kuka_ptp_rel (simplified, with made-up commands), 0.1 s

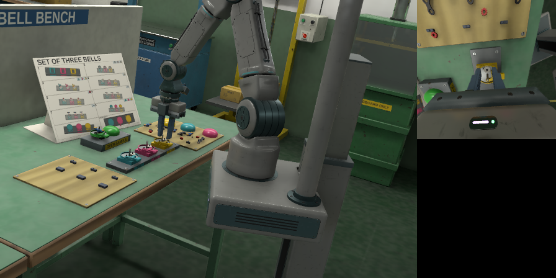R joints 60 24 20 129 -17 29 -92, 338 -256 46, 0 0 -100, -91 42 0, 24. Torso joints 483. Base. Camera 225 1330 595, -2 -95 -32, -99 -3 15

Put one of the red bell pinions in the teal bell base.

PTP_REL {A1 1.56, A2 -1.35, A3 0.96, A4 -0.34, A5 0.91, A6 1.63, A7 -2.28}
